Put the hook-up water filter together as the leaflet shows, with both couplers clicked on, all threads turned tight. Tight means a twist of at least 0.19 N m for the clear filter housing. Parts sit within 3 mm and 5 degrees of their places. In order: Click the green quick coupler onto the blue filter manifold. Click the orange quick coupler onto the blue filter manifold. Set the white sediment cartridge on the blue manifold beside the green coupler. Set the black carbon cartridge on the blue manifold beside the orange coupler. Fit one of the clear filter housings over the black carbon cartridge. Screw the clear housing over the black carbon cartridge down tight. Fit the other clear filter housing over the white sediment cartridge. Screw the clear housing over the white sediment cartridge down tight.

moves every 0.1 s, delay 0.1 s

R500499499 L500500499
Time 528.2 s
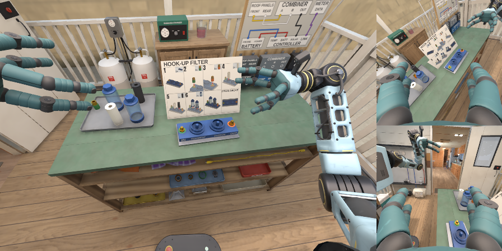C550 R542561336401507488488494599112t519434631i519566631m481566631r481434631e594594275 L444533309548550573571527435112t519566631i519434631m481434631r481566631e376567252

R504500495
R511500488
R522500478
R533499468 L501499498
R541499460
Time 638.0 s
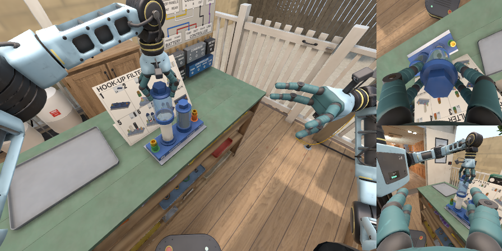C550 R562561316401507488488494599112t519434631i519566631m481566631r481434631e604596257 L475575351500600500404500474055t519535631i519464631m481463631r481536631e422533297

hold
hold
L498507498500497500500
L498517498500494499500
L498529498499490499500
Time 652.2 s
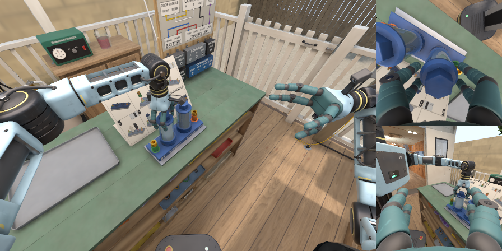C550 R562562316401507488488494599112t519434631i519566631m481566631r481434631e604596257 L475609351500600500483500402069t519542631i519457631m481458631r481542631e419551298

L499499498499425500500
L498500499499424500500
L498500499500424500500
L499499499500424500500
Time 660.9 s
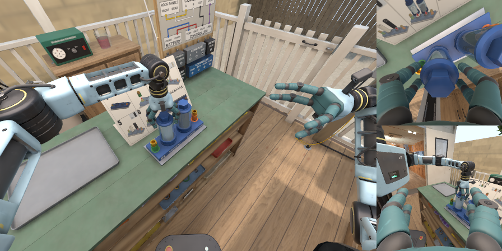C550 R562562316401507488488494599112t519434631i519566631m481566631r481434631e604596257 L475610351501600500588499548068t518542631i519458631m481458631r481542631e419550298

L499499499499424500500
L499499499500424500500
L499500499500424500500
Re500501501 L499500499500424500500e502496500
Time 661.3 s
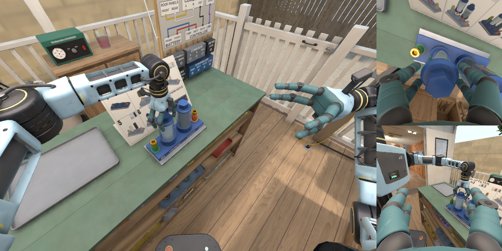C550 R562562316401507488488494599112t519434631i519566631m481566631r481434631e604596257 L475609351501600500525500597068t518542631i519458631m481458631r481542631e419550298

L499500499499424500500
L499499498499424500500
L499499498499424500500
L499499499499424500500
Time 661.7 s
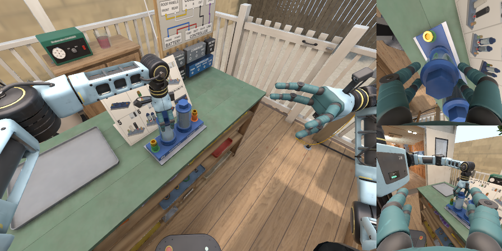C550 R562561316401507488488494599112t519434631i519566631m481566631r481434631e604596258 L475609351501600500446501584068t518542631i519458631m481458631r481542631e419549298

L499499499499424500500
L499499499499424500500
L499499499499423500500
L499500498499427500500
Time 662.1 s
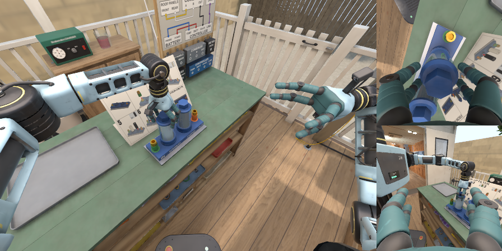C550 R562561316401507488488494599112t519434631i519566631m481566631r481434631e604596258 L475609351501600500402501518068t518542631i519458631m481458631r481542631e419549298

L499500498500446500500
L499500498500469500500
hold
hold
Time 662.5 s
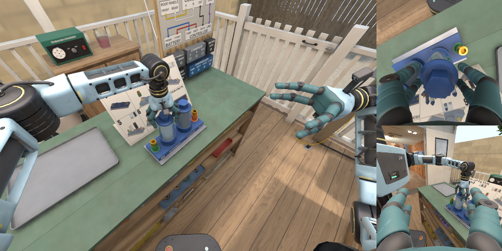C550 R562561316401507488488494599112t519434631i519566631m481566631r481434631e604596258 L475609351501600500407501464068t518542631i519458631m481458631r481542631e419549298

hold
hold
L499499499500501500500t500493500i500506500m500506500r500494500
Lt500487500i500512500m500512500r500488500
L499499499500503500500t500487500i500512500m500512500r500488500
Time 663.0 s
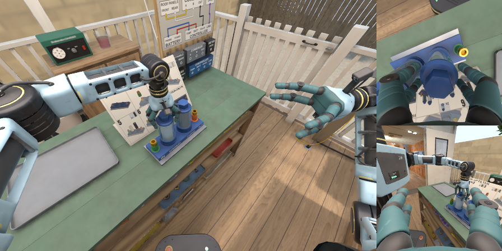C550 R562561316401507488488494599112t519434631i519566631m481566631r481434631e604596258 L475609351501600500408501461066t518541631i519459631m481459631r481541631e419549298

L499500499500507500500t500499500i500501500m500502500r500499500
L499500499500520500500t500496499i500507499m500509499r500493499
L499500499500535500500t500491499i500515498m500516498r500486498
L499500499501552500500t500488498i500518497m500520497r500482497
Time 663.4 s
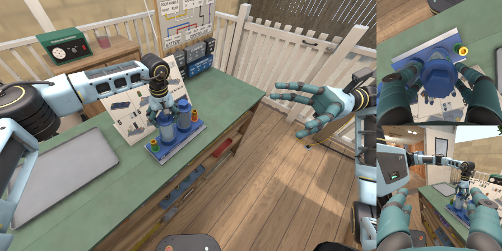C550 R562561316401507488488494599112t519434631i519566631m481566631r481434631e604596258 L475609351501600500405501468057t519536631i519463631m481462631r481537631e419549298

L499500499501564500500m500519497
L499500499501571499500m500518497
L499499499501575500500
L499499499501576500500
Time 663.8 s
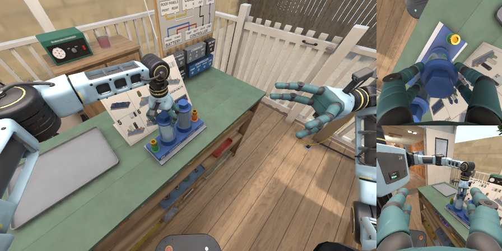C550 R562561316401507488488494599112t519434631i519566631m481566631r481434631e604596258 L475609351501600500404501528055t519535631i519464631m481463631r481536631e419549298

L499499498501576500500
L499499498501576500500
L499499498500576500500
L499499498501577500500
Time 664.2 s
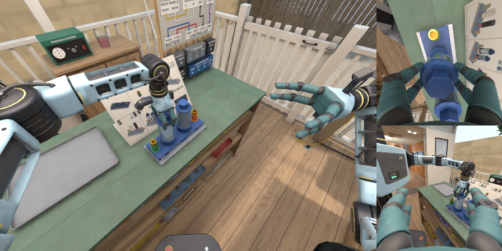C550 R562561316401507488488494599112t519434631i519566631m481566631r481434631e604596257 L475609351501600500464501593055t519535631i519464631m481463631r481536631e419550298

L499499498501577499500
L499499498501577499500
L499499498501576499500
L499499498501576500500
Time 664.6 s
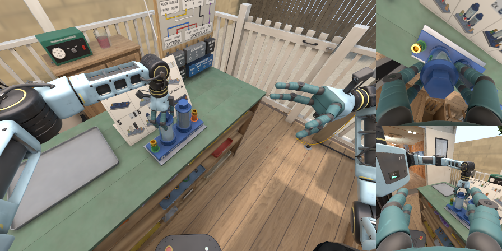C550 R562561316401507488488494599112t519434631i519566631m481566631r481434631e604596257 L475609351501600499545500589054t519535631i519465631m481463631r481536631e419550298

L499499498501576500500
L499499498501576499500
L499499497501576499500
L499499497501576499500e500498501
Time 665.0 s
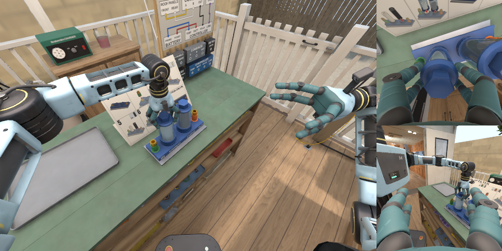C550 R562561316401507488488494599112t519434631i519566631m481566631r481434631e604596257 L475610351500600499596500528055t519535631i519465631m481464631r481536631e419551298

L499499497501577499500
L499499497500577499500
L499499497500577499500
L498499497500576499500
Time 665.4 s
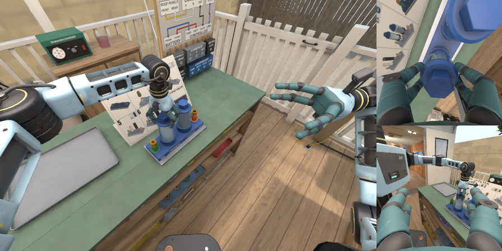C550 R562561316401507488488494599112t519434631i519566631m481566631r481434631e604596257 L475610351500600500590500457055t519535631i519465631m481464631r481536631e419550298

L498499498501576499500
L498499498501576499500
L498499498500577499500
L498499498500577500500
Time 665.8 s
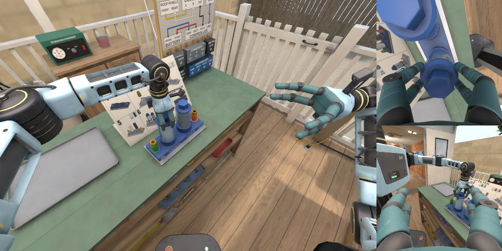C550 R562562316401507488488494599112t519434631i519566631m481566631r481434631e604596257 L475610351501600500530500405055t519535631i519464631m481464631r481536631e419551298

L498499498500573500500
L498499498500555500500
L499499498500534499500i501518497m501516497r501484497
hold
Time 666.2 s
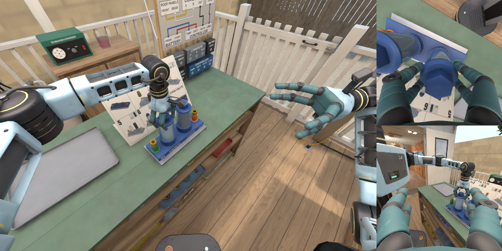C550 R562561316401507488488494599112t519434631i519566631m481566631r481434631e604596257 L475610351501600500458500409054t521534630i519464631m481464631r481536631e419551298

Li501519497m501517497r501483497
Li501520497m501516497r501483497
Li501520497m501516497r501483497
Lt498493499i501515498m501512498r501487498
Lt499498500i500505500m500504500r500496500
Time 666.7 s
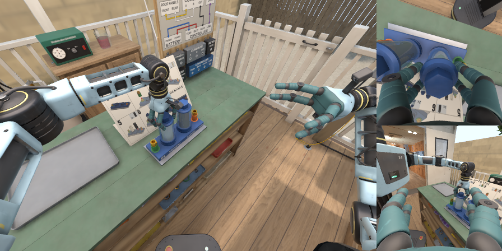C550 R562561316401507488488494599112t519434631i519566631m481566631r481434631e604596257 L475610351501600499449500414055t521534630i519463631m481465631r481536631e419551298

Lt500501500i500499500m500499500r500501500
Lt500503500i500497500m500497500r500503500
L499497498t500505500i500495500m500495500r500505500
L499490498t499511500i500491500m500491500r500509500
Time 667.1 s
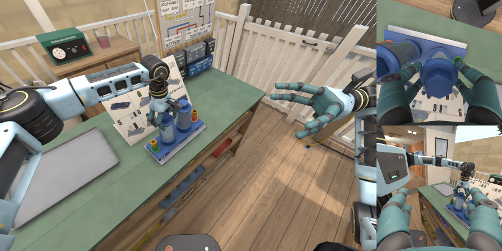C550 R562561316401507488488494599112t519434631i519566631m481566631r481434631e604596257 L475610351501600499446500416062t521537631i519459631m481461631r481539631e419551298

L499480499t498509500i500494500m500491500r500507500
L499468499t498505500i500498500m500495500r500504500
L498459497m500499500r500501500
L496456488m500501500
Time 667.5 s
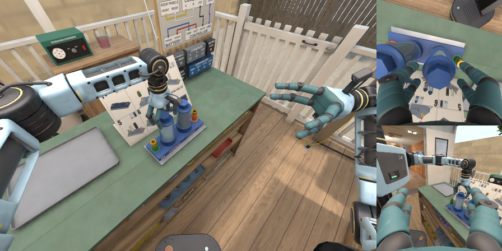C550 R562561316401507488488494599112t519434631i519566631m481566631r481434631e604596257 L475602351501600500445500416075t519545631i519454631m481454631r481545631e419548298

L492458477
L488463464
L485469453
L483475447e464489481
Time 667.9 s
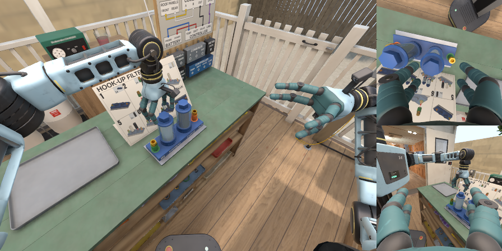C550 R562561316401507488488494599112t519434631i519566631m481566631r481434631e604596257 L472590343501600500445501416075t519545631i519455631m481454631r481545631e411543295

L483480445e466490480
L485485453
L488490463
L492495477
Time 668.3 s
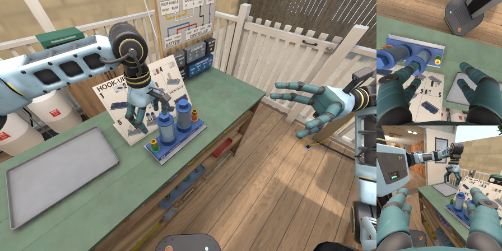C550 R562561316401507488488494599112t519434631i519566631m481566631r481434631e604596258 L468584328501600501445501417075t519545631i519455631m481454631r481545631e402540290

hold
L498499494
hold
hold
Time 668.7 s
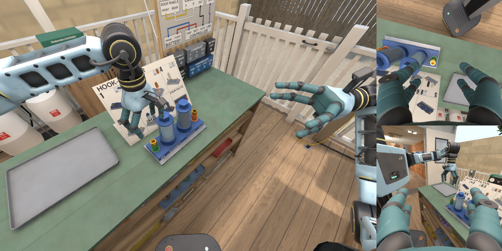C550 R562561316401507488488494599112t519434631i519566631m481566631r481434631e604596258 L467583325501600500445500416075t519545631i519455631m481454631r481545631e400540288

hold
hold
hold
hold
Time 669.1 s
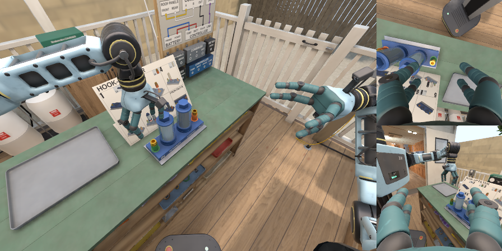C550 R562561316401507488488494599112t519434631i519566631m481566631r481434631e604596258 L467583325501600499445500416075t519545631i519455631m481454631r481545631e400540288

hold
hold
hold
hold
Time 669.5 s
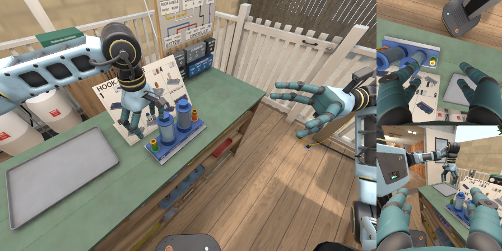C550 R562561316401507488488494599112t519434631i519566631m481566631r481434631e604596258 L467583325501600499445500416075t519545631i519455631m481454631r481545631e400540288

done
